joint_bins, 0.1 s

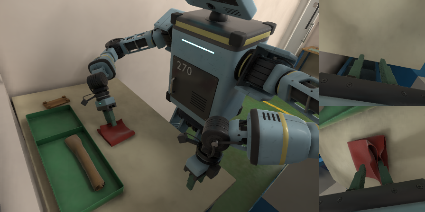R joints 61 50 -74 103 91 -58 36, 398 -146 886, -6 57 -82, 8 -81 -58, 31. L joints 113 65 -123 125 83 -70 -31, 343 311 962, 1 0 -100, -100 1 -1, 38. Torso joints 511. Base. Camera 711 464 1465, -58 -59 -55, -77 62 15

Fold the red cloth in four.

130 130 129 127 131 123 119 72 128 128 128 128 128 128 128 88 128 128 128 128
